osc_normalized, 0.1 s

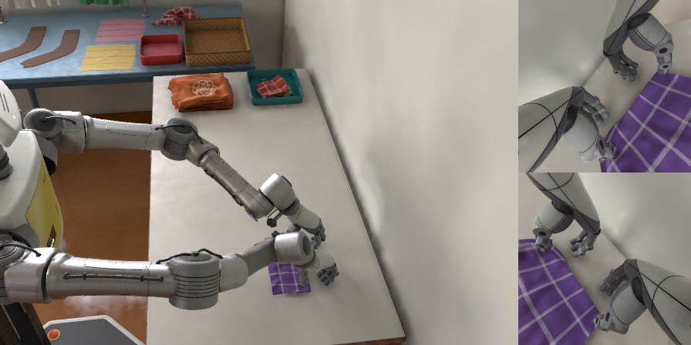R 808 -68 28, -8 -3 -100, 93 34 -9, 44, tips 14 21 134, 25 81 136, 7 81 135, -12 81 131. L 806 72 27, -6 12 -99, -94 32 9, 45, tips 14 -20 134, 25 -82 135, 7 -81 135, -11 -82 131. Base. Camera 498 -952 1288, 12 73 -68, 99 -14 2

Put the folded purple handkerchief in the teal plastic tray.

[0.015, 0.000, -0.003, 0.006, -0.007, -0.018, 0.15, 0.000, 0.000, 0.000, 0.000, 0.000, 0.000, 0.000, 0.000, 0.000, 0.000, 0.000, 0.000, 0.023, 0.002, -0.001, -0.017, -0.010, 0.008, 0.13, 0.000, 0.000, 0.000, 0.000, 0.000, 0.000, 0.000, 0.000, 0.000, 0.000, 0.000, 0.000, 0.000, 0.000, 0.000]
